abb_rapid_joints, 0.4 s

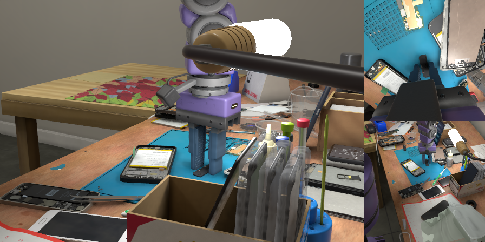R joints -15 27 2 17 -1 10 -50, 589 128 15, 0 1 -100, 88 -48 0, 25. Torso joints 181. Camera 637 -570 294, -12 95 -28, 99 13 1
MoveAbsJ [-15.2,26.7,2.2,17.3,-0.6,10.1,-50.0], vmax, fine, tool0;
g_MoveTo 25.5;
Set_torso [181.2];

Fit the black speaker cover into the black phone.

MoveAbsJ [-15.1,26.9,2.1,17.1,-0.7,10.3,-50.3], vmax, fine, tool0;
g_MoveTo 22.4;
